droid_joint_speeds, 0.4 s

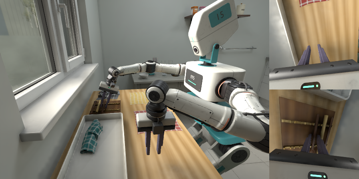R joints 96 11 -98 43 -92 73 -58, 711 -139 27, 34 0 -94, 94 2 34, 23. L joints 91 66 -75 95 -83 102 -59, 457 363 67, 0 -10 -99, -100 -1 0, 31. Torso joints 213. Base. Camera 561 803 485, -7 -94 -34, -100 8 -1

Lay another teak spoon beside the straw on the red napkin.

[0.00, 0.00, 0.00, 0.00, 0.00, 0.00, 0.00, 0.88, 0.00, 0.00, 0.00, 0.00, 0.00, 0.00, 0.00, 0.76, 0.000, 0.000, 0.000, 0.000]
